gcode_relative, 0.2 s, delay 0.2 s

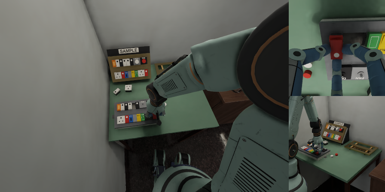R 284 196 62, 2 0 -100, 28 96 0, 20, tips 0 -20 145, 16 9 146, -15 8 146. Base. Camera 42 219 666, 49 7 -87, 13 -99 0

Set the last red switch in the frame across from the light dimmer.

G91 G1 X0.0 Y0.0 Z0.0 A0.0 B0.0 C0.0 S32.5
M100 (thumb) 0.0 -4.9 0.2
M100 (index) 4.7 2.7 0.2
M100 (middle) -4.7 3.5 0.3
